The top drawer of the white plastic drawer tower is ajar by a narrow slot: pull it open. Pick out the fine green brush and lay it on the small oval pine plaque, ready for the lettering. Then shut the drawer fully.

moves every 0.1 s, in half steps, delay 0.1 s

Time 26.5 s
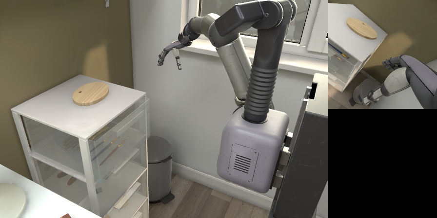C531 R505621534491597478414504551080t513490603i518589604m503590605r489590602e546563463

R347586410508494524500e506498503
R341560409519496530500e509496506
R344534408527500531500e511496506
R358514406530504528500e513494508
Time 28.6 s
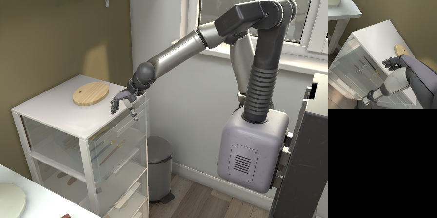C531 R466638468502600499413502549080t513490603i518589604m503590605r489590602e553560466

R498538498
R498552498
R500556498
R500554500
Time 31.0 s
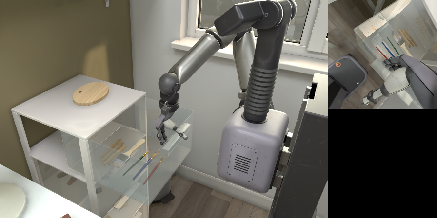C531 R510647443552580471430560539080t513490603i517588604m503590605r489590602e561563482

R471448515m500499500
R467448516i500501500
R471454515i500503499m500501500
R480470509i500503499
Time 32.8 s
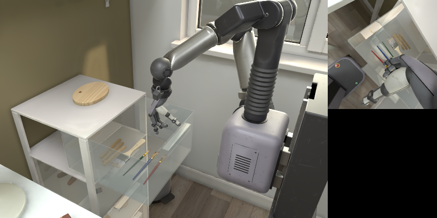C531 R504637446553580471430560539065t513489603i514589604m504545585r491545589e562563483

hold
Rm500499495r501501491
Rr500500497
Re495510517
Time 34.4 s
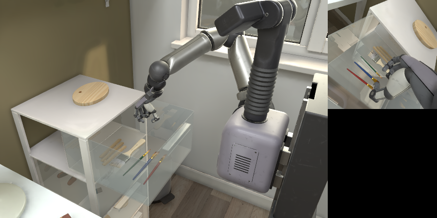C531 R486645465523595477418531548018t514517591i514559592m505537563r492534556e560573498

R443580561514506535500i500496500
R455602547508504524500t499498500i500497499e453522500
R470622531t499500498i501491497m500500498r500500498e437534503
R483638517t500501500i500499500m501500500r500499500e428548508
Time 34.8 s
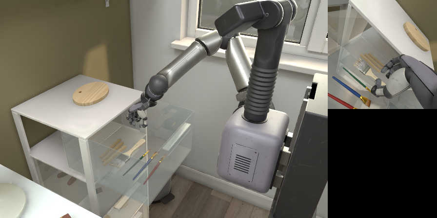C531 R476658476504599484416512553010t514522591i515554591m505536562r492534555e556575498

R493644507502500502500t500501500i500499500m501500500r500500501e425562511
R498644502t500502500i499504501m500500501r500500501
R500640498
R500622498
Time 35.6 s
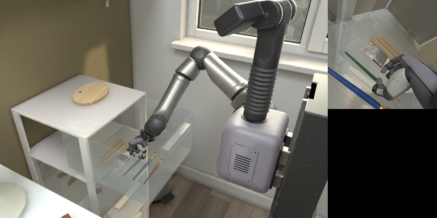C531 R475697477503599484416511553007t514525590i515554591m505536562r492534556e537597502

R500502498
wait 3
R500500498
R500508500
R500516500500500502500
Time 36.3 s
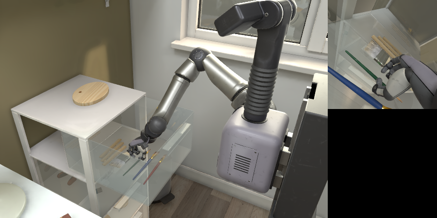C531 R475698477502599484416511553007t514525590i515554591m505536562r492534556e536598502

R500522500
R502522500
R500518498
R500512498
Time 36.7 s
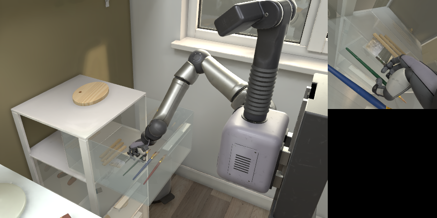C531 R475702477502599484416510553007t514525590i515554591m505536562r492534556e535601503

R500506498
hold
Rt500499501
Rt500504501i500497501
Ri500496501
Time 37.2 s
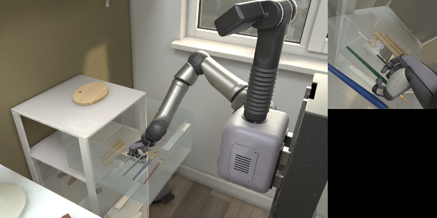C531 R475703477501599484416510553008t514525590i515554591m505536562r492534556e535602504

Ri500496501
Ri501495500
Rt501502499i501495500
Ri500495500
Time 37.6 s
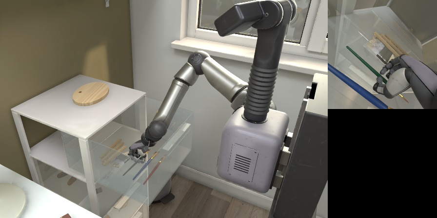C531 R475703477501599484416510553001t514529591i515549591m505536562r492534556e535602504

Rt500503500i500496500
Rt500499500i499500500
Rt500502499i500498499m500500499r500500499
Rt501503498i501497498m500500497r500500497
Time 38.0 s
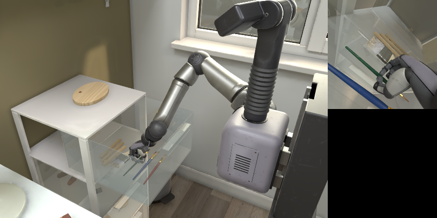C531 R475703477502599484416510553000t515530591i516546592m505536562r492534556e535602504

Rt501504498i501496498
R500492498t500504498m500500497
R500482498m500500497r500500498
R500470498i500497499r500500498
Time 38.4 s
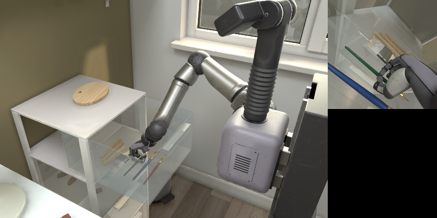C531 R475702477502599484416510553000t515530590i516545591m505536559r492534553e535602504

R500460498m500500497r500500498
R500452498
R500450500m500500498r500501498
R500462500
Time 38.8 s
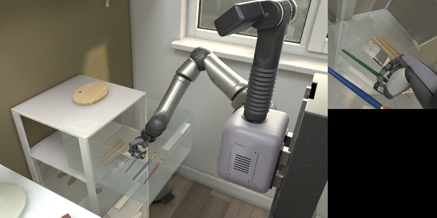C531 R475696477502599484416510553000t514530590i516545592m505537556r492534550e537598503

hold
R500492498
Rm500501499r500501499
hold
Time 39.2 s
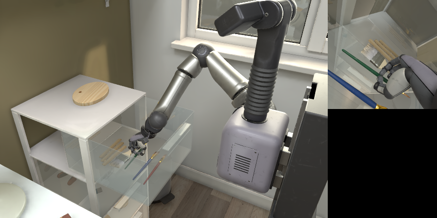C531 R475693477502599484416510553000t514530590i516545592m505537554r492535549e539594502

hold
R500474498
R498448498
R498410500
R498384500
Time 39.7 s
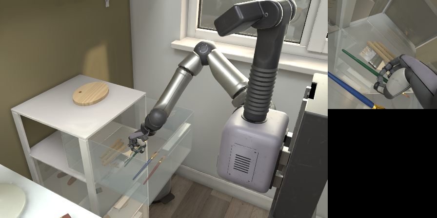C531 R475688477502599484416510553000t514530590i516545592m505537554r492536548e540592502

R496366499
R496358499
R496354499
R496354499e568458494
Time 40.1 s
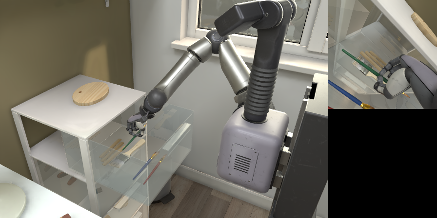C531 R474667478501599484416510553000t514530590i516545592m505537554r492536548e549579498

R489356504e559474502
R481360513e542486505
R460374534504498503500e519496505
R440394552507496507500e497504504
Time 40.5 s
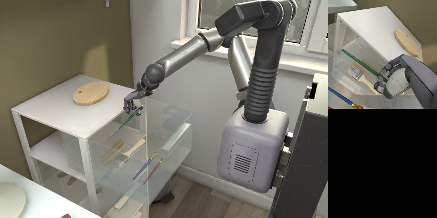C531 R472644479501599484416509553000t514530590i516545592m505537554r492536548e558574497

R420428571512496512500e473516503
R408458583514496515500e455526504
R401480592516496515500e442534506
R398492596514496515500
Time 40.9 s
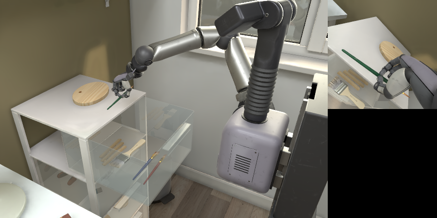C531 R459632491496599490414501551000t514530590i516545592m505537554r492536548e556575498

R396498597514496515500
R396500597513496517500
R396500595515496517500
R398502596515496517500
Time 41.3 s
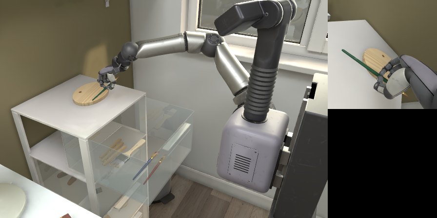C531 R442631508488599497413491549000t514530590i516545592m505537554r492536548e545583499

R403512591515496517500
R411524582514496515500
R437538558
R464546534
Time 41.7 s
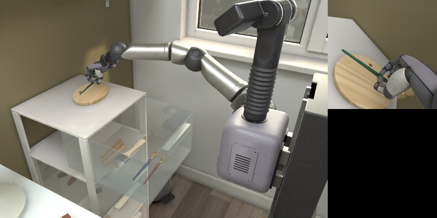C531 R426634522480598504413481546000t514530590i516545592m505537554r492536548e531595496

R484536511503500505500
R495518503
hold
Rt502503499i501496498
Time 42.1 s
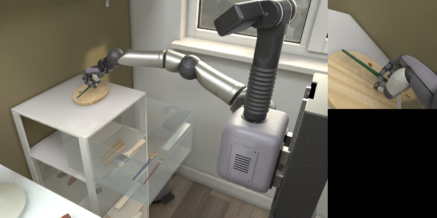C531 R423639526478597505414478545000t514530590i516545592m505537554r492536548e526603494

hold
hold
hold
hold
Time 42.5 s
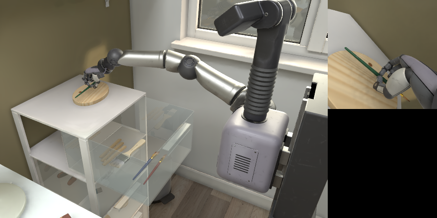C531 R423639526478597505414478545000t515530590i516545591m505537554r492536548e526603494

R503496496t500505498
hold
R503496496
hold
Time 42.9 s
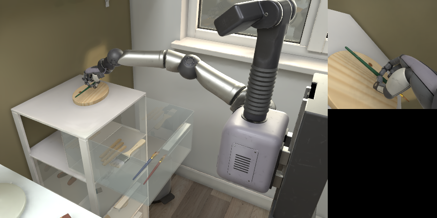C531 R423639525478597505414478545000t515530591i516545591m505537554r492536548e526603494

hold
R500508498
R500518498
R500528498
R500528498t500503499
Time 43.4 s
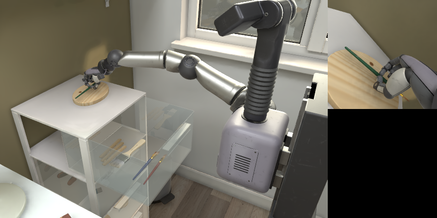C531 R423641525478597505414478545000t515530591i516545591m505537554r492536548e526603494

Rt500501500i500499500
R503508496498500500500t500499500i500501500
Rt500498500i500502500
Rt500496500i500504500
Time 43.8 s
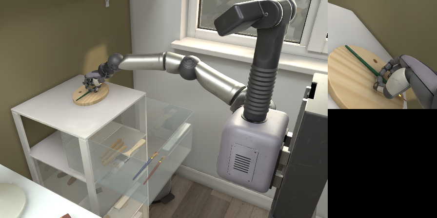C531 R423644525478597505414478545000t515529591i516546592m505537554r492536548e526604495

R500498498t500495500i499505500
Rt500495500i499508500m500499504r500499503
Rm500499506r500498505
Rm500499506r500498505
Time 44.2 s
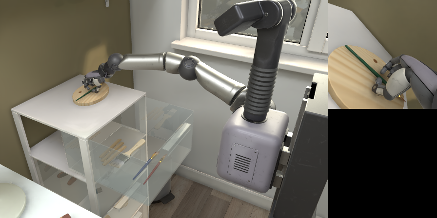C531 R423644525478597504414479545007t515525591i515552592m505537556r492535550e526604495

Rt499498500i499502500m500500504r500499504
R500496498m500500503
R500486498e502502500
R500474498e502500498
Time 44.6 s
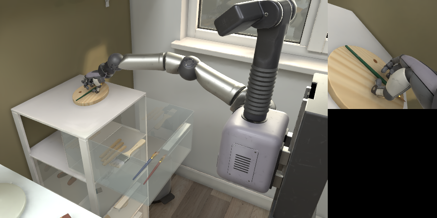C531 R423644525478598504414479545010t514523590i514555592m505536562r492533555e526604495

R502458498r500500501e501494496
R503450496t500501500
R501458496
R501474496
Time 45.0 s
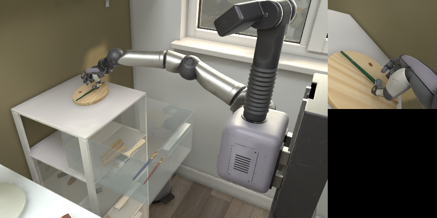C531 R423638525478597504414479545010t514523591i514556592m505536562r492533556e526603495

hold
hold
hold
hold
R512484488500500498500t499492500i499508500
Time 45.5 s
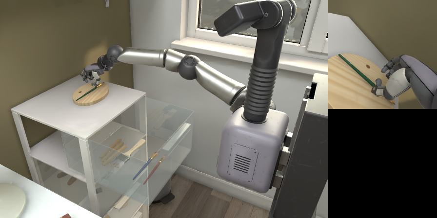C531 R423636525478598504414479545010t514523591i514556592m505536562r492533556e525603494

R525470476499500496500t498484503i498517503
R551470452496500489500t499484508i498522511
R578480428493500483500t500483512i500522512
R597494411492500478500t501481509i501515507e583420525
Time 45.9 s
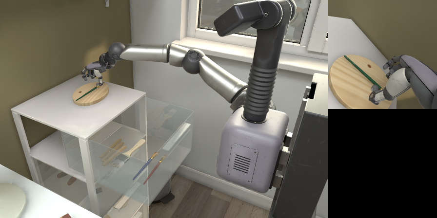C531 R428633521481598503413482546035t513508597i512576600m505536562r492533556e529598495

R606500403490500478500t501485505e584426519
R609502401490500476500t500492501i500503500e577436512
R609502399490500476500t499497500e572444505
R609500399490500476500t499498500e565450499
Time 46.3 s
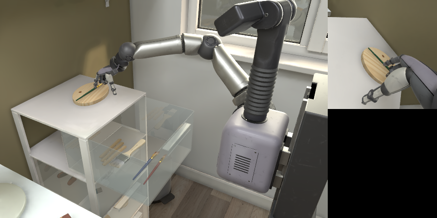C531 R445633506493600498411495546058t513491604i513588604m505536562r492533556e542585499

R609502399488500476500i500501500e562456497
R609502399488502476500e556462496
R607502401488502474500
R607502399490500474500
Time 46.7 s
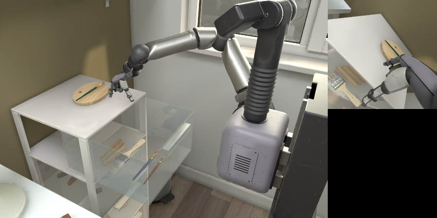C531 R463633490506600492412509547060t513489603i513589604m505536562r492533556e553577498

R607502401490500474500
R607502399490500476500e542476491
R607502399488500476500e540480493
R607502399488500476500e536482492
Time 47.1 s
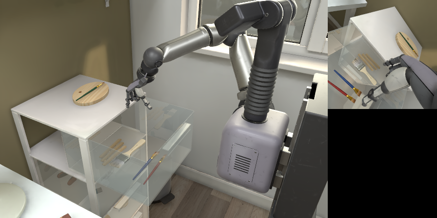C531 R481634474519597487414523546060t513489603i513588604m505536562r492533556e561572496

R607502399488500476500e533482487
R605502399490500476500e527484484
R605502399490500476500e519492493
R605502399488500474500e510498500
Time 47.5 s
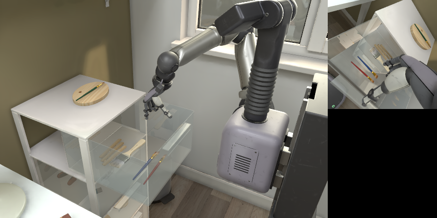C531 R498634457531593481418536545060t513489603i513588604m505536562r492533556e567569495

R605504401488500474500e499506506
R604512403488500474500e489506506
R597526407488500476500e480502499
R571560429491500480500e469500492
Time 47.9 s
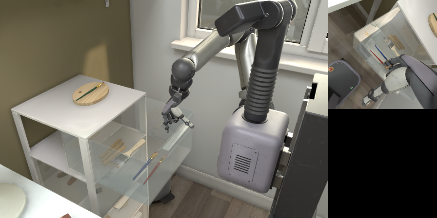C531 R516636442543587476424550542060t513489603i513588604m505536562r492533556e568569495

R542590457e456502486
R513598482
R492582499
R476552510
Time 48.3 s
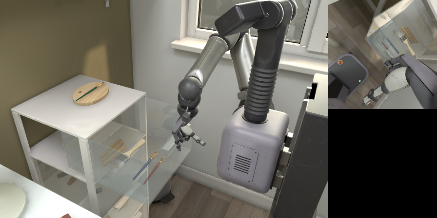C531 R523649435549583473428556541060t513489603i513588604m505536562r492533556e562569493

R465526516
R453510524501500504500
R444504529503500507500
R426506540506500511500e481512507
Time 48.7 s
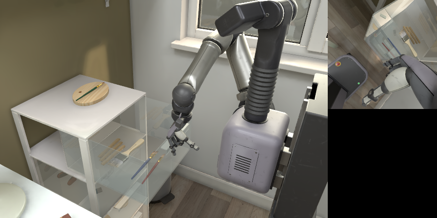C531 R518653438549583473427555541059t513489603i513586605m505536562r492533556e557570492

R412506548508500514500e475514506
R399506555509500516500i500505498e472510497
R390506560509500516500e469508491
R385506563509500518500i500506498e465510490
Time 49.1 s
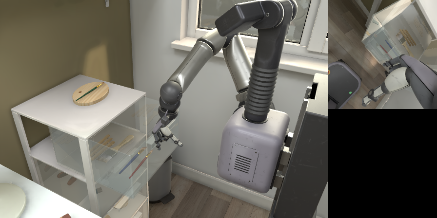C531 R504655445542588477424548543059t513489603i513586605m505536562r492533556e554572493

R385506563511500518500e463516493
R387506563511500518500i500506498
R392506560511500518500i500505498
R404506552509500516500
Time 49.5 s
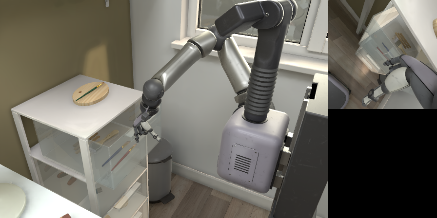C531 R485656456534592482419538545061t513489603i513590604m505536562r492533556e548574491

R417506544508500514500i500503499
R437504534
R455502525503500507500
R467500516i500502499e487514504
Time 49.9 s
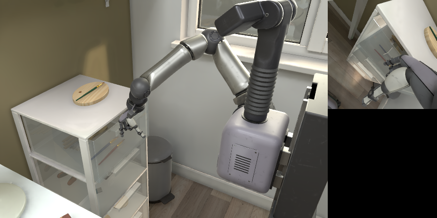C531 R472657463527595486417531547061t513489603i513590603m505536562r492533556e542577490

R473500514e489514504
R478500510e489512504
R480498509i500499501e489510502
hold
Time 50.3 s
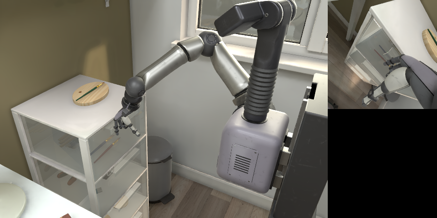C531 R468657465526596486417530547060t513489603i512589604m505536562r492533556e540579490

R489500504
hold
hold
R496500501500500500500i501507498
Ri501508497
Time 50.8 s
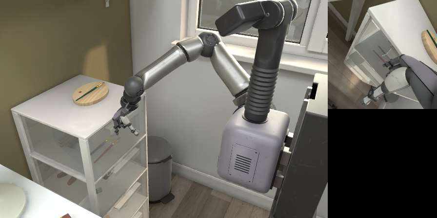C531 R467657466526596486416529547058t513489603i512585605m505536562r492533556e539580490

Ri501509497
Ri501510496
Ri501510496
R505500497i501509496
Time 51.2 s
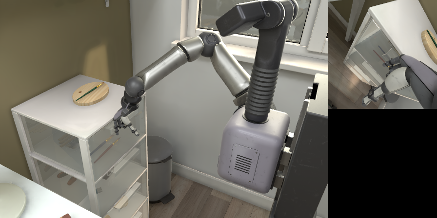C531 R467657466525596486416529547059t513489603i513586605m505536562r492533556e539580490

R521498485i501510496
R545490473i501510496
R568476459i500506497
R577458455i499498501e555460499
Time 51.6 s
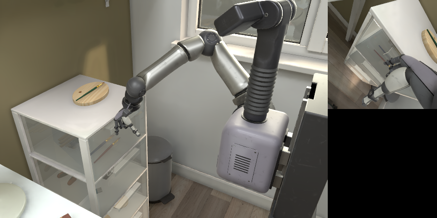C531 R469657465525596486416529547062t513489603i514593602m505536562r492533556e541578490

R575442456i499496502e559462500
R561440466i499497501e553470501
R545448473i500498501e543478499
R529464483
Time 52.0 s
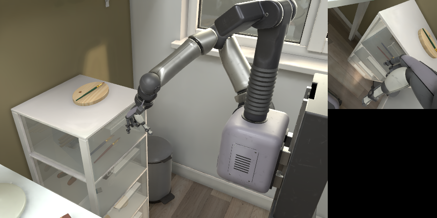C531 R481649458525596486416529547061t513489603i513589604m505536562r492533556e550572490

hold
hold
hold
hold
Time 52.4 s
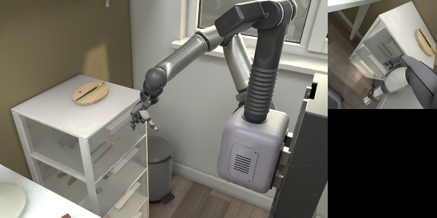C531 R485645456525596486416529547060t513489603i513589604m505536562r492533556e554570490

hold
R500500498
hold
hold
R498500500
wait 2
R500500498
hold
